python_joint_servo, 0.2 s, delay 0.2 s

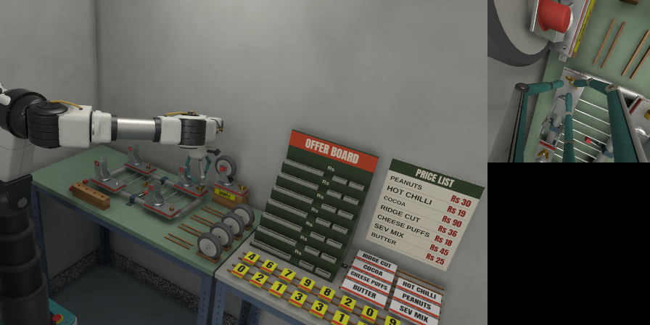R joints 89 47 -107 72 -91 61 37, 663 -300 88, 20 0 -98, -96 18 -20, 25, tips 0 -19 199, 16 9 199, -16 9 200. Torso joints 421. Base. Camera -636 -1120 981, 81 39 -45, 49 -86 13
arm.servo_j([1.548, 0.823, -1.873, 1.251, -1.587, 1.066, 0.637])
arm.gripper.move(0.025)
arm.move_thumb(0.000, -0.019, 0.199)
arm.move_index(0.016, 0.009, 0.199)
arm.move_middle(-0.016, 0.009, 0.200)
torso.move(0.421)
base.move(0.000, 0.000, 0.000)

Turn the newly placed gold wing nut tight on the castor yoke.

arm.servo_j([1.506, 0.813, -1.871, 1.228, -1.601, 1.030, 0.556])
arm.move_thumb(0.000, -0.019, 0.200)
arm.move_index(0.016, 0.009, 0.200)
arm.move_middle(-0.016, 0.010, 0.200)
